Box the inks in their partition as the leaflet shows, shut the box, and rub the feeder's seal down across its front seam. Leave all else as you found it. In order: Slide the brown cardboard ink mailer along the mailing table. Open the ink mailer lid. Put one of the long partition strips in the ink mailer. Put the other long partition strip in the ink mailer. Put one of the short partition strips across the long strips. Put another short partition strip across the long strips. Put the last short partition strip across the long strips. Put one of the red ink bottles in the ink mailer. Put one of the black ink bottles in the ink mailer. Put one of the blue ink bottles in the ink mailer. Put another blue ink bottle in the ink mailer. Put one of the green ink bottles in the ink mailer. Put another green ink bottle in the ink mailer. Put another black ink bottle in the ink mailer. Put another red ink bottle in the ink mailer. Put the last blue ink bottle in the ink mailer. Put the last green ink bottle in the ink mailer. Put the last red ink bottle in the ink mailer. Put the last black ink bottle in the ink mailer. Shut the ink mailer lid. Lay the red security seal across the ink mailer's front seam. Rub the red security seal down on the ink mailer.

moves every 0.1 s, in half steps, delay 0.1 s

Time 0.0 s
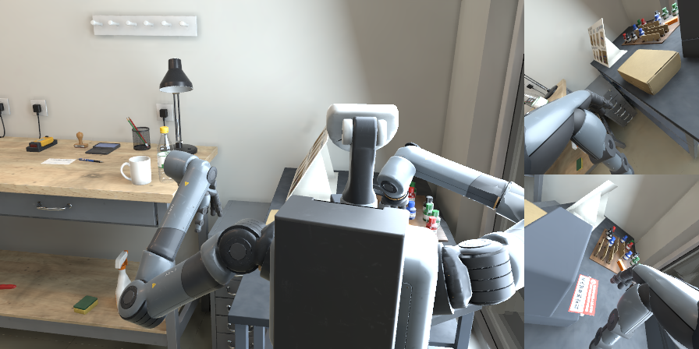C519 R586639553500600500535500594096t517487622i529606624m506607625r482607621e653602483 L460637567500600500466500406096t517513622i529394623m506393625r482393621e433651482

hold
L510500505502502499500
L527502511504508499500
L555502523505514496500
L580504535509522495500
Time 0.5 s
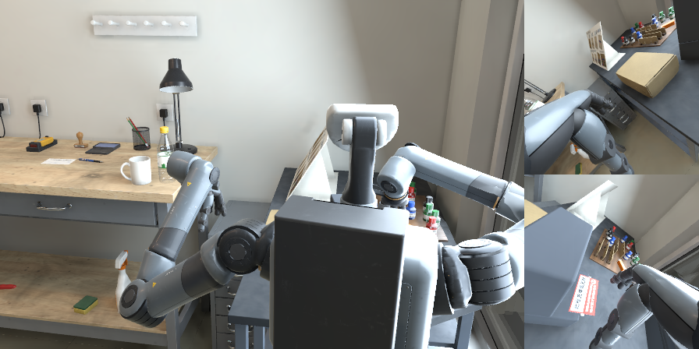C519 R586639553500600500535500594096t517487622i529606624m506607625r482607621e653602483 L466638570502600502461503408096t517513622i529394623m506393625r482393621e433651484

L601506540511526494500
L612506541512528492500
L618506534511530490500
L622508527512530492500
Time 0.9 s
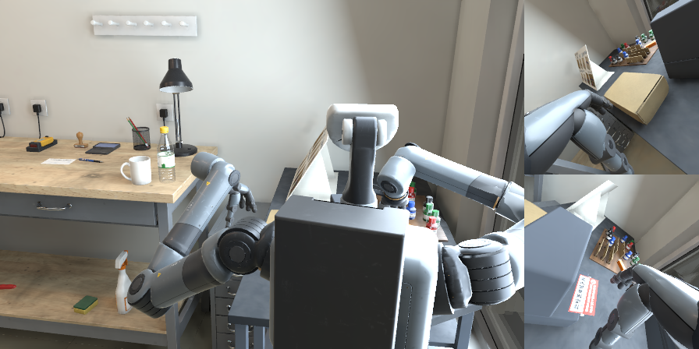C519 R586639553500600500535500594096t517487622i529606624m506607625r482607621e653602483 L493640579508599509441512420096t517513622i529394623m506393625r482393621e436650494

L623510518510530492500
L623510512509530490500
L618512505509530490500
L612516498509528490500e538516535
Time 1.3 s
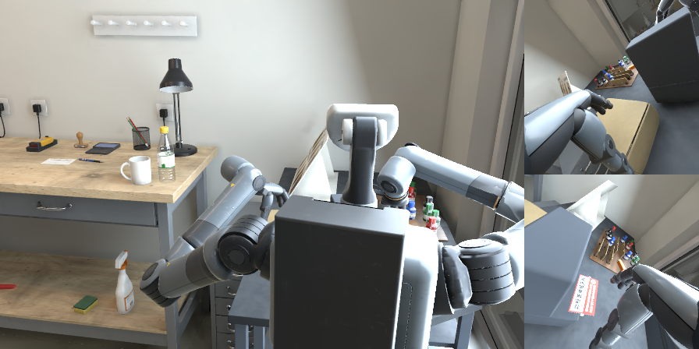C519 R586639553500600500535500594096t517487622i529606624m506607625r482607621e653602483 L519642582516598513426520436096t517513622i529394623m506393625r482393621e441650504

L585520495506522494500
L551526495505512496500
L525522498503506497500
hold
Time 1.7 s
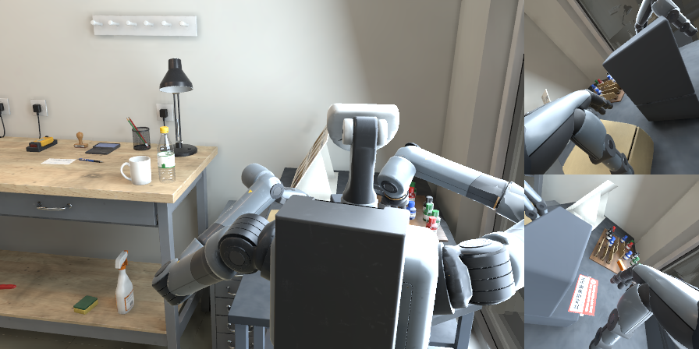C519 R586639553500600500535500594096t517487622i529606624m506607625r482607621e653602483 L529647581519597514421524444096t517513622i529394623m506393625r482393621e446653507

hold
hold
hold
L496514499
L493528498
